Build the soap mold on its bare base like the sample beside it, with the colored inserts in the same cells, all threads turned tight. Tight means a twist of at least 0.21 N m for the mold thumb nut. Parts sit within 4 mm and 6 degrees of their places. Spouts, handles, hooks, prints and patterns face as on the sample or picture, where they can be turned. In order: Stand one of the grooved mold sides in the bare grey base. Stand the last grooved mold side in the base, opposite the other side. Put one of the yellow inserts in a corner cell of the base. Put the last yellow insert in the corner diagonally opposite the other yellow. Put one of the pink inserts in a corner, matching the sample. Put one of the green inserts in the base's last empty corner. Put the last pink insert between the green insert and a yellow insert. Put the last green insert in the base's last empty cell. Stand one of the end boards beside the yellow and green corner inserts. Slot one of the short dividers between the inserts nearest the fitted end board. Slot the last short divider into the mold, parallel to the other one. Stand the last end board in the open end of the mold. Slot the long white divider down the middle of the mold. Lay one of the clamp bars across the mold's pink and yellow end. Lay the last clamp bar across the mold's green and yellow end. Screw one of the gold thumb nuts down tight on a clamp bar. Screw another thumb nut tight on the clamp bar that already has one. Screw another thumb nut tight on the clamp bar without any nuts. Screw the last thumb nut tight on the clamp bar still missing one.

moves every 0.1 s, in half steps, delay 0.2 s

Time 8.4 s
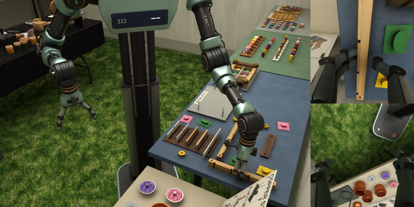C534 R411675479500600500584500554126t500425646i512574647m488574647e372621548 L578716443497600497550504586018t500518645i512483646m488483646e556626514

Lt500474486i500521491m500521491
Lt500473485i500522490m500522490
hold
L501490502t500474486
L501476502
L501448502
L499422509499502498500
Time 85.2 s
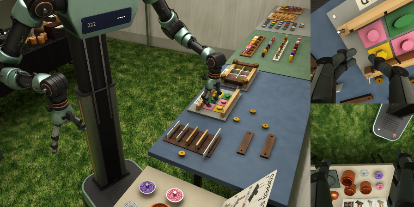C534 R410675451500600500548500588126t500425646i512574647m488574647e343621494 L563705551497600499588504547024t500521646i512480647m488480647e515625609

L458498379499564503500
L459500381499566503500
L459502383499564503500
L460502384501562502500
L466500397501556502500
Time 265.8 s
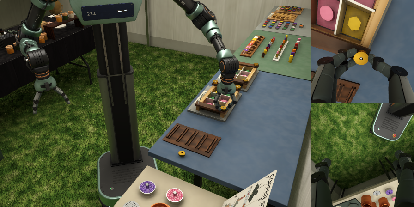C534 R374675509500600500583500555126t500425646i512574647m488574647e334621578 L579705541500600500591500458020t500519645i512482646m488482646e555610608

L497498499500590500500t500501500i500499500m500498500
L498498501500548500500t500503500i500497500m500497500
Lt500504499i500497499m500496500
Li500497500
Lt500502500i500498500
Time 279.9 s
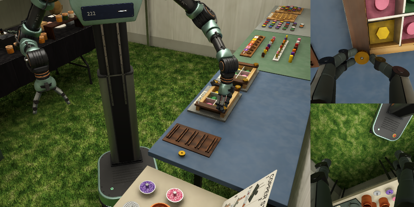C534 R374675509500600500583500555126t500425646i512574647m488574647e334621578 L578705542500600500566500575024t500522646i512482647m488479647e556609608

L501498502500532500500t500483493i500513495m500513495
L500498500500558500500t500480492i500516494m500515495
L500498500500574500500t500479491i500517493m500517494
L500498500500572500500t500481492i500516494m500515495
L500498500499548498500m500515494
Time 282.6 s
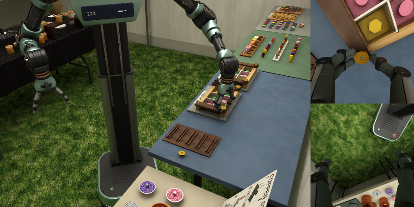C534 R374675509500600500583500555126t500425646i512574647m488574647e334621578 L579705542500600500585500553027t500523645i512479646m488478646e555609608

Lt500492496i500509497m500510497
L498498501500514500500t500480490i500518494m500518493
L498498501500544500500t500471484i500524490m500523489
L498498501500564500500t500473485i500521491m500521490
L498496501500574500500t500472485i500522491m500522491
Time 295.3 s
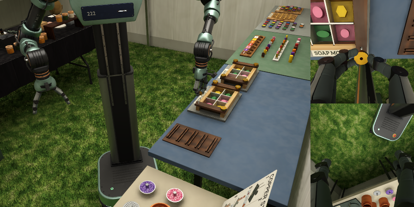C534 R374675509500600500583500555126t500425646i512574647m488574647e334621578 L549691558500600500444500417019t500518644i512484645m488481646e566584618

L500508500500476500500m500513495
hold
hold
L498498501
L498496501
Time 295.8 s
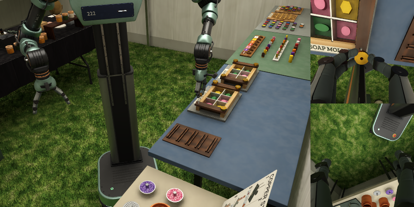C534 R374675509500600500583500555126t500425646i512574647m488574647e334621578 L549693558500600500458500409020t500519645i512484645m488481646e563588621

hold
hold
hold
L498502501500496500500i500507497m500512496
L500504500
hold
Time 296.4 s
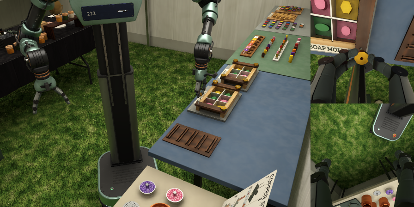C534 R374675509500600500583500555126t500425646i512574647m488574647e334621578 L549693558500600500458500409020t500519645i512484645m488481646e564588620

L498498501
hold
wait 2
L499496498
hold
hold
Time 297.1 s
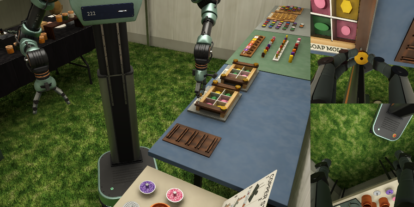C534 R374675509500600500583500555126t500425646i512574647m488574647e334621578 L549693558500600500460500409020t500519645i512484645m488481646e563589621

hold
L498500501
hold
L498500501500498500500
hold
hold
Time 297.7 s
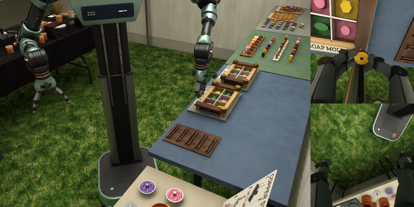C534 R374675509500600500583500555126t500425646i512574647m488574647e334621578 L549693557500600500460500408020t500519645i512484645m488481646e563590621

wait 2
L500496500
L500496500502502499500
hold
L498498501500500500500
hold
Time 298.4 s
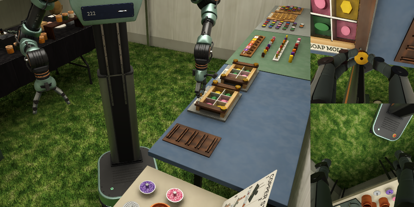C534 R374675509500600500583500555126t500425646i512574647m488574647e334621578 L549693557500600501460501408020t500519645i512484645m488481646e562590621

hold
L499500503500508500500
L500502506497514499500
L500508506497514499500
L500516504500510500500
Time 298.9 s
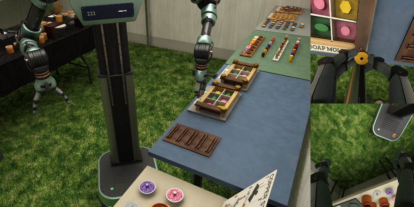C534 R374675509500600500583500555126t500425646i512574647m488574647e334621578 L549693557500600501457501410020t500519645i512484645m488481646e562590621

L499524503500506500500
L498528501
L499526503
L498522501
L498518501
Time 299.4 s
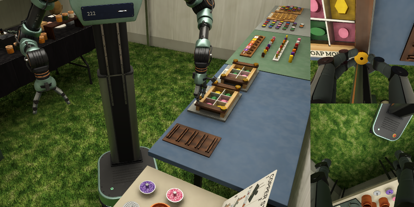C534 R374675509500600500583500555126t500425646i512574647m488574647e334621578 L549699558500600500451500413020t500519645i512484645m488481646e556597624

L497514499
L500512500
L500508500
L500504500
Lt500484493i500509496m500514495
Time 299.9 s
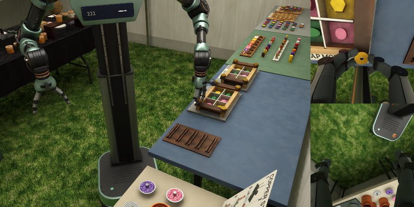C534 R374675509500600500583500555126t500425646i512574647m488574647e334621578 L549704558500600500451500413020t500519645i512484645m488481646e550604626

Lt500482492i500511496m500516494
Lt500480491i500513495m500518493
L498500501500508500500
L498500501500546500500t500482492i500512496m500517494
L498500501500590500500t500483493i500511496m500516494
L498500501500612500500
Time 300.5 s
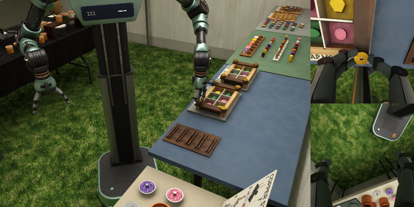C534 R374675509500600500583500555126t500425646i512574647m488574647e334621578 L549704558500600500449500414019t500518645i512484645m488481646e550604626

L498500501500618500500t500484494m500515495
L499500503500620500500i500510497
L499500503500620500500t500487495i500508498m500513496
L499500503500620500500t500490497i500505499m500510497
L499502503500620500500t500488496i500507498m500511497
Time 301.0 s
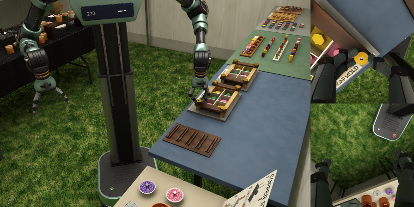C534 R374675509500600500583500555126t500425646i512574647m488574647e334621578 L549704558500600500400500492019t500519645i512484645m488481646e550604626

L499502503500620500500t500487495i500508497m500513496
L499502503500620500500t500485494i500509496m500513495
L501502502500620500500i500509497
L501500502501620502500t500486495
L501500502501618502500m500513496
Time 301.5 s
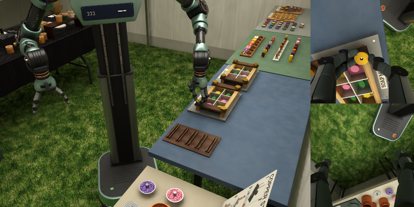C534 R374675509500600500583500555126t500425646i512574647m488574647e334621578 L548704559500600500455500589019t500519645i512484645m488481646e549604626

L501502502500618500500
L501502502500618500500t500487495i500507497m500512496
L500500500500620500500t500486494i500508497m500513496
L502500499500618500500
L502502499500620500500t500485494
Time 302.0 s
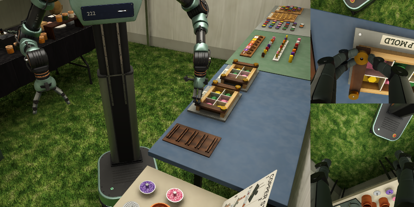C534 R374675509500600500583500555126t500425646i512574647m488574647e334621578 L549704559500600500548500588019t500519645i512484645m488481646e550603626

L500502500500618500500
L500500500500620500500t500484494i500509497m500514495
L499500498500620500500
L499502498500620500500
L499502498500618500500
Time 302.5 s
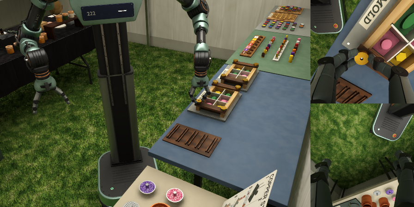C534 R374675509500600500583500555126t500425646i512574647m488574647e334621578 L549704559500600500600500500019t500519645i512484645m488481646e550603626

L499500498500620500500t500488496i500507498m500510497
L499502498500618500500t500496499i500502499m500504499
L497502499500610500500t500501500i500499500m500499500
L498502501500572500500t500502500i500498500m500498500
L498502501t500503500i500497500m500497500
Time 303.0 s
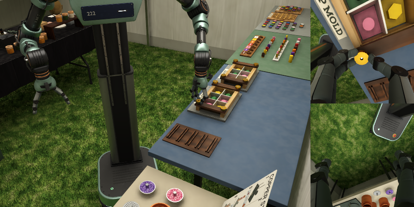C534 R374675509500600500583500555126t500425646i512574647m488574647e334621578 L549704559500600500547500412020t500519645i512484645m488481646e550603626

hold
L498498501500500500500
L500498500500492500500
L500498500500454500500t500501500i500498500
L500498500500410500500i500498501m500499500
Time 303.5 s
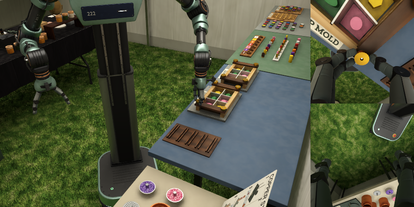C534 R374675509500600500583500555126t500425646i512574647m488574647e334621578 L549704559500600500517500402027t500523645i512480645m488478646e550604626

L501498502500390500500t500502500i500497501
L501498502500384500500
L501500502500384500500
L501500502500384500500i500498500
L499498503500382500500m500499500
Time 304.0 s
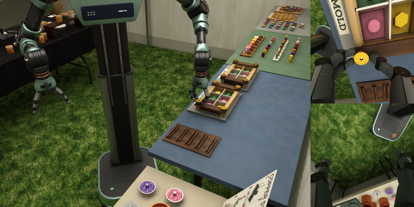C534 R374675509500600500583500555126t500425646i512574647m488574647e334621578 L549704559500600500579500439030t500524645i512478646m488477646e550604626

L499498503500382500500
L498498501500382500500
L498500501500382500500
L498498501500382500500
L499498503500384500500
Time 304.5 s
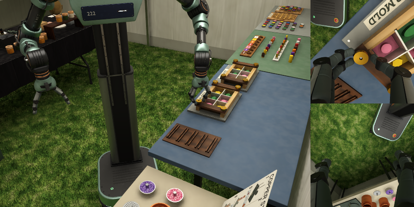C534 R374675509500600500583500555126t500425646i512574647m488574647e334621578 L549704559500600500592500538032t500525645i512476646m488476646e550603626

L497498503500384500500
L496500502500382500500
L498500501500384500500
L498500501500384500500
L497498499500386500500
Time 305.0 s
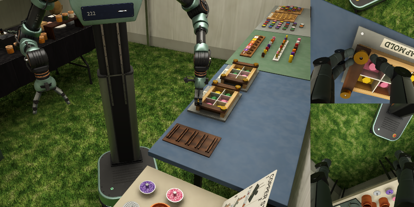C534 R374675509500600500583500555126t500425646i512574647m488574647e334621578 L549704559500600500512500599032t500525645i512476646m488476646e550603626

L497498499500382500500
L497498499500380500500
L497498499500384500500
L499498498500386500500
L499500498500382500500
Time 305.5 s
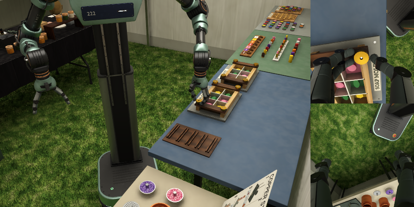C534 R374675509500600500583500555126t500425646i512574647m488574647e334621578 L549704559500600500419500558032t500525645i512476646m488476646e549604626

L499500498500382500500
L499498498500382500500
L500498500499382498500t500498500i500501500m500502500
L500498500499382498500t500496500i500504500m500504500
L500500500500384500500
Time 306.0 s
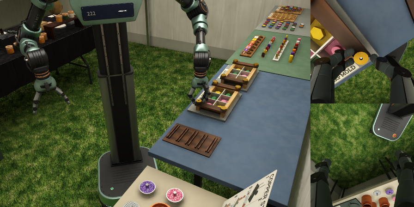C534 R374675509500600500583500555126t500425646i512574647m488574647e334621578 L548704558500600500409500459032t500525645i512476646m488476646e549604626

L502500499500414500500t500496500i500504500m500504500
L500498500500456500500t500496500i500504500m500504500
L498498501500518500500t500499500i500501500m500501500
L498498501500576500500t500489496i500508497m500508497
L498500501500610500500t500480491i500515494m500515494
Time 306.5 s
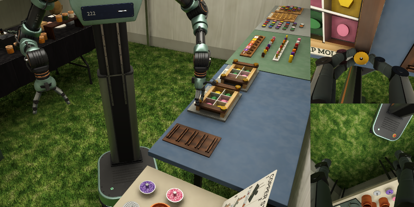C534 R374675509500600500583500555126t500425646i512574647m488574647e334621578 L549704558500600500467500406023t500520645i512480646m488480646e549605626

L498498501500618500500t500485494i500511496m500511496
L499498503500616500500t500487495i500510497
L501498502500618500500
L501498502500618500500m500510497
L501498502500620500500i500510497m500511497
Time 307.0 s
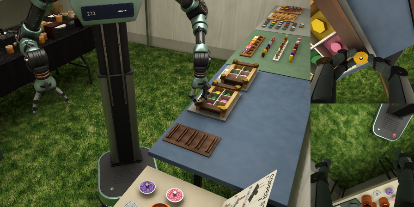C534 R374675509500600500583500555126t500425646i512574647m488574647e334621578 L548704559500600500406500465020t500518644i512482645m488481646e549605626

L500498500498618501500t500486495i500511497
L500498500500618500500t500488495i500509497m500509497
L500498500500616500500m500510497
L500498500500618500500t500487495
L500498500500616500500
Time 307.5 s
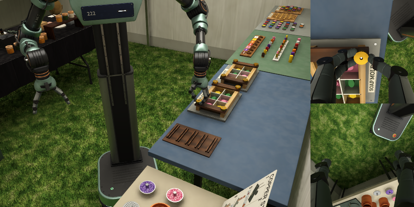C534 R374675509500600500583500555126t500425646i512574647m488574647e334621578 L549704559500600500424500565020t500518645i512482646m488482646e549604626

L500498500500616500500t500485495i500510497m500511497
L500498500500618500500t500487495i500509497m500510497
L499498498500616500500t500485494i500510497m500511496
L499498498500616500500t500490496i500507498m500507497
L499498498500618500500m500507498
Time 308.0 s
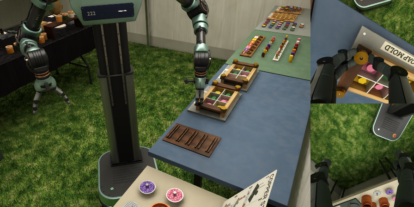C534 R374675509500600500583500555126t500425646i512574647m488574647e334621578 L549704559500600500520500598020t500518645i512482646m488482646e550604626

L499498498500618500500t500488495i500508497m500508497
L499500498500618500500t500491496i500506498m500506498
L499500498500618500500
L497498499500618500500t500490496i500507498m500507498
L497498499500620500500t500487495i500509497m500509497
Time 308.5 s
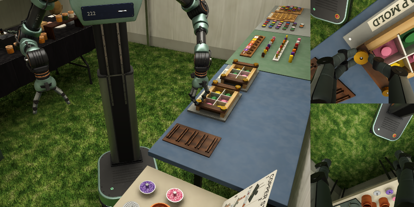C534 R374675509500600500583500555126t500425646i512574647m488574647e334621578 L549705559500600500595500531020t500519645i512482646m488482646e550604626

L497498499500618500500t500486495m500510497
L497498499500616500500i500510497
L497498499499618498500t500493498i500505499m500505499
L498498501499620498500t500501500i500501500m500501500
L498498501500596500500t500502500i500499500m500499500
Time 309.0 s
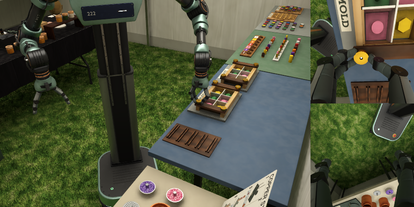C534 R374675509500600500583500555126t500425646i512574647m488574647e334621578 L549705558500600500566500425020t500518645i512482646m488482646e549605626

L498500501500554500500t500503500i500497500m500497500
Lt500502500
hold
Li500499500m500499500
L500498500500478500500t500502500i500498500m500498500
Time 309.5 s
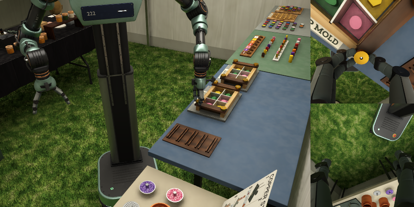C534 R374675509500600500583500555126t500425646i512574647m488574647e334621578 L549705558500600500517500401026t500522645i512479646m488479646e549605626

L501498502500434500500
L501498502500398500500t500502500
L501498502500386500500i500499500m500499500
L501498502500386500500
L501500502500382500500
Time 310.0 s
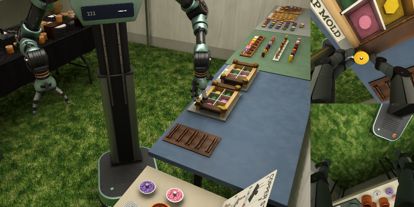C534 R374675509500600500583500555126t500425646i512574647m488574647e334621578 L549705558500600500563500423030t500524645i512477646m488477647e549604626

L499500503500382500500
L499498503500384500500
L499498503500386500500
L498498501500382500500
L498498501500382500500
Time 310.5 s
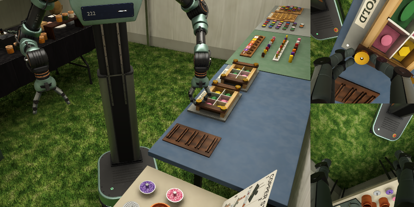C534 R374675509500600500583500555126t500425646i512574647m488574647e334621578 L549705559500600500600500506031t500524645i512477646m488476647e549604626

L498498501500384500500
L499498503500384500500
L499498503500384500500
L498498501500382500500
L498500501500382500500
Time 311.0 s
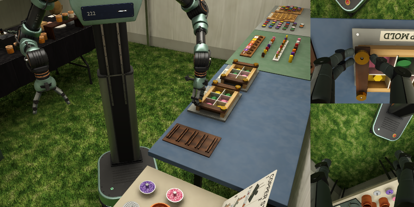C534 R374675509500600500583500555126t500425646i512574647m488574647e334621578 L549704559500600500544500590031t500524645i512477646m488476647e549604626

L497500499500382500500
L497498499500384500500
L497498499500384500500
L498498501500386500500
L500498500500382500500
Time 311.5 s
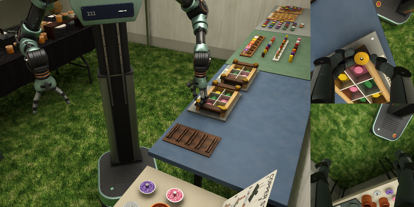C534 R374675509500600500583500555126t500425646i512574647m488574647e334621578 L549704559500600500442500582031t500524645i512477646m488476647e549604626

L500498500500382500500
L499500498500382500500
L499500498499384498500
L499498498499382498500
L500498500500382500500t500496500i500504500m500505500
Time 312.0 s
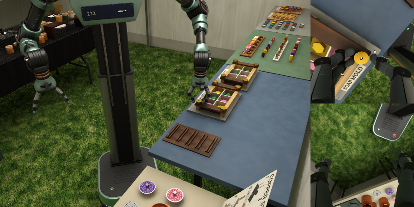C534 R374675509500600500583500555126t500425646i512574647m488574647e334621578 L548704558500600500402500481031t500524645i512477646m488476647e549605626

L500498500500386500500
L502498499500394500500t500496500i500504500m500505500
L500498500500432500500i500501500m500501500
L500498500500480500500t500494498i500504499m500505498
L498500501500544500500t500487495i500510497m500511496
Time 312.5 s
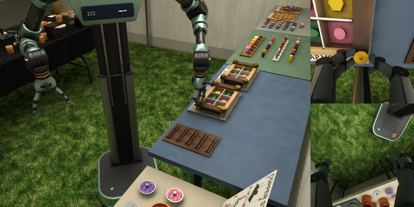C534 R374675509500600500583500555126t500425646i512574647m488574647e334621578 L549704558500600500457500410024t500521645i512480646m488479647e549605626

L498500501500592500500
L498498501500614500500i500509497
L499498503500616500500t500488496i500510497m500511497
L499498503500616500500m500510497
L499498503500618500500t500489496i500509497
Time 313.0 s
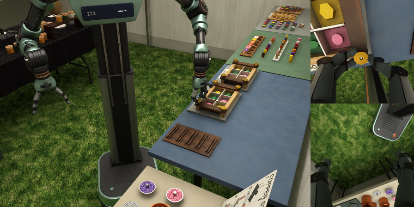C534 R374675509500600500583500555126t500425646i512574647m488574647e334621578 L549704558500600500424500435020t500518644i512482646m488482646e549605626

L499498503500618500500
L499498503500618500500t500490496i500508497m500509497
L501498502500618500500
L501498502500620500500m500508498
L500498500500618500500i500507498
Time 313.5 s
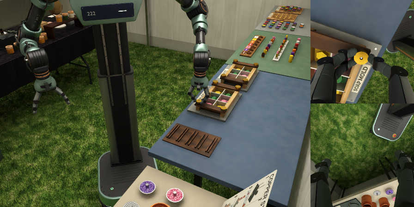C534 R374675509500600500583500555126t500425646i512574647m488574647e334621578 L548704559500600500406500534020t500518645i512482646m488482646e549604626

L500498500500618500500
L500498500500618500500
L502498499500616500500
L502498499500616500500t500490497
L502500499500618500500
